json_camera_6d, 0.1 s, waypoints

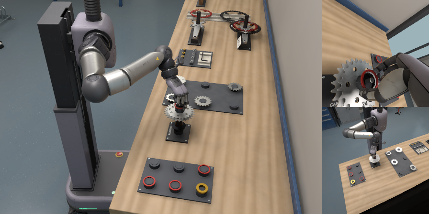R 74 -9 1264, 0 79 61, 57 50 -65, 24, tips 13 13 105, 12 64 105, 5 37 58, -8 34 51. Base. Camera 916, 0 -79 -62
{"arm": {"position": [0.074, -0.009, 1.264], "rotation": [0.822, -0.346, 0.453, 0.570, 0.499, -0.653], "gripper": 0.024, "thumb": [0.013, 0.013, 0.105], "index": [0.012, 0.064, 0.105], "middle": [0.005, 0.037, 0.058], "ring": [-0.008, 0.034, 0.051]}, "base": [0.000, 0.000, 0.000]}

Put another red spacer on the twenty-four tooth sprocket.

{"arm": {"position": [0.074, -0.005, 1.268], "rotation": [0.817, -0.354, 0.456, 0.577, 0.492, -0.652], "gripper": 0.010, "thumb": [0.013, 0.019, 0.104], "index": [0.013, 0.059, 0.105], "middle": [0.005, 0.037, 0.058], "ring": [-0.008, 0.034, 0.051]}, "base": [0.001, 0.000, 0.000]}
